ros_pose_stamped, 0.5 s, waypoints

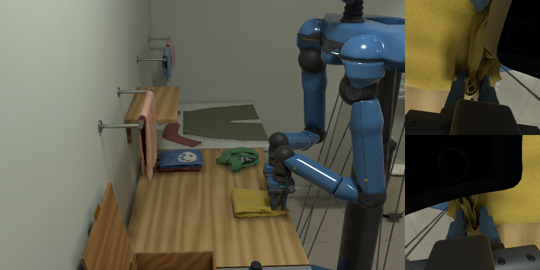R 252 -47 29, 4 5 -100, 100 -5 3, 25. L 265 66 30, 3 -5 -100, -100 4 -3, 25. Base. Camera 663 1422 901, -7 -92 -38, -100 8 -1
right_pose: {position: {x: 0.2524, y: -0.0471, z: 0.0286}, orientation: {x: -0.725, y: -0.688, z: -0.031, w: 0.006}}
right_gripper: {position: 0.0249}
left_pose: {position: {x: 0.2646, y: 0.0656, z: 0.0301}, orientation: {x: 0.691, y: -0.722, z: 0.030, w: 0.008}}
left_gripper: {position: 0.0247}
base: {forward: 0.0000, left: 0.0000, turn_left: 0.000}

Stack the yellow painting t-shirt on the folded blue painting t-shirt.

right_pose: {position: {x: 0.2219, y: -0.0455, z: 0.0291}, orientation: {x: -0.725, y: -0.688, z: -0.031, w: 0.007}}
left_pose: {position: {x: 0.2339, y: 0.0677, z: 0.0306}, orientation: {x: 0.691, y: -0.722, z: 0.030, w: 0.008}}
base: {forward: 0.0001, left: 0.0000, turn_left: 0.000}
